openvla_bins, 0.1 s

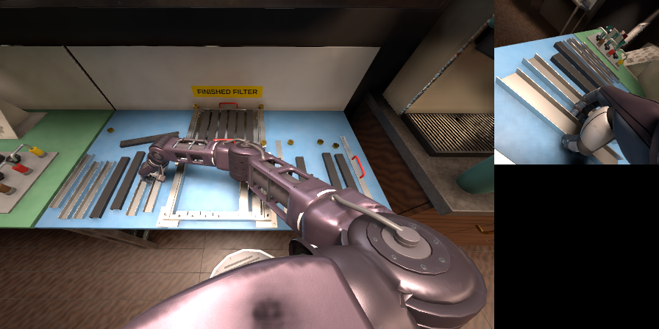R -346 61 633, 0 56 83, -100 0 -1, 27, tips 13 19 104, 20 59 105, 6 59 105, -8 34 53, -17 33 48. Base. Head -20 56. Camera 575, 0 -56 -83

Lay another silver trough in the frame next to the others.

128 127 127 128 128 128 40 128 128 128 128 128 128 128 128 128 128 128 127 128 128 128 128 128 128 128 128
